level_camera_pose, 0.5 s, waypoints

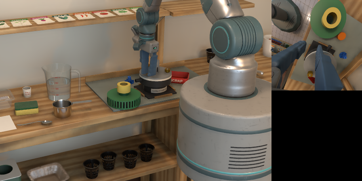R 54 727 1844, -1 100 0, -58 -1 81, 33. Base. Camera 867, 1 41 91, 100 -2 0
R514682711499600500442499581033 B500500500

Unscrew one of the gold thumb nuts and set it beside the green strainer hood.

R535681726499600501522500598033
